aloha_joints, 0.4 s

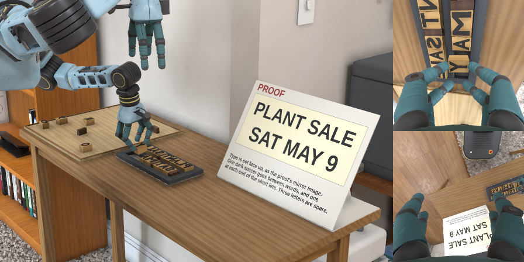R joints 134 75 -105 125 -64 106 143, 343 -280 425, 0 0 -100, 0 100 0, 112, tips 19 -66 131, 19 66 131, -19 66 131, -19 -66 131. L joints 18 27 -47 109 22 -101 71, 398 141 64, 12 12 -99, -92 -36 -16, 30, tips 19 23 131, 19 -23 131, -19 -16 129, -19 15 129. Torso joints 738. Base. Camera 47 -1586 736, 28 90 -34, 95 -30 0
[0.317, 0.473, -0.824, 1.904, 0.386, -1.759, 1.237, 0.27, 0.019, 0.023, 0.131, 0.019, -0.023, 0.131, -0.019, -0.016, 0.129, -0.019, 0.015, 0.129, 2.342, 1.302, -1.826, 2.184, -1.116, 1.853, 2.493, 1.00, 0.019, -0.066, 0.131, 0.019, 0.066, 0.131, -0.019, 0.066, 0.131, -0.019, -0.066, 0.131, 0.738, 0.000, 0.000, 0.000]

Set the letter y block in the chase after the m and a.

[0.314, 0.457, -0.836, 1.863, 0.369, -1.730, 1.242, 0.14, 0.019, 0.021, 0.130, 0.019, -0.019, 0.130, -0.019, -0.020, 0.130, -0.019, 0.019, 0.130, 2.342, 1.302, -1.826, 2.184, -1.116, 1.853, 2.493, 1.00, 0.019, -0.066, 0.131, 0.019, 0.066, 0.131, -0.019, 0.066, 0.131, -0.019, -0.066, 0.131, 0.738, 0.000, 0.000, 0.000]
